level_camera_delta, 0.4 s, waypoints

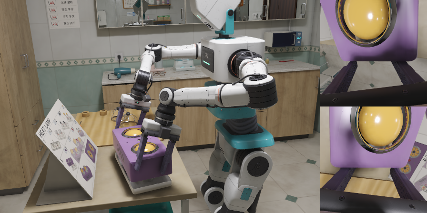R -172 517 1275, -34 94 -3, -88 -33 -34, 86. L -54 521 938, -30 94 -18, 90 34 29, 85. Base. Camera 625, -1 30 95, 100 4 0

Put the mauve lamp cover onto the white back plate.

R507518487498501500499 L496518513501500501499 B500500500
